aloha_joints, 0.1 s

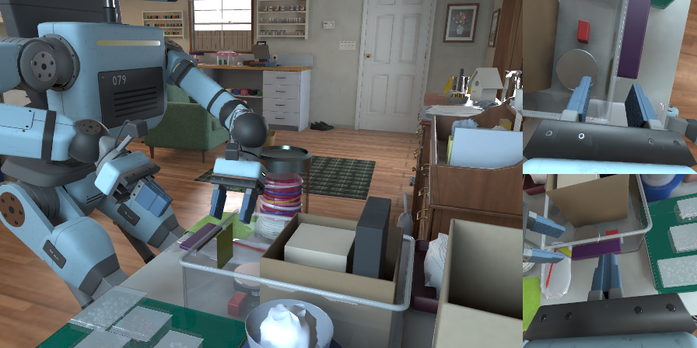R joints -3 88 -16 132 -158 45 72, 506 -452 176, 82 0 -57, 0 -100 1, 0. L joints 65 -22 -67 49 66 -67 152, 585 -340 128, 0 -56 -83, -100 0 0, 49. Torso joints 215. Camera 910 -1036 443, -34 89 -29, 93 36 1
[1.131, -0.389, -1.172, 0.863, 1.154, -1.163, 2.653, 0.52, -0.050, 1.540, -0.287, 2.295, -2.750, 0.784, 1.251, 0.00, 0.215]

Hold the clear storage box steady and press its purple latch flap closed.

[1.130, -0.389, -1.171, 0.863, 1.154, -1.163, 2.653, 0.10, -0.050, 1.540, -0.287, 2.295, -2.750, 0.784, 1.251, 0.01, 0.215]
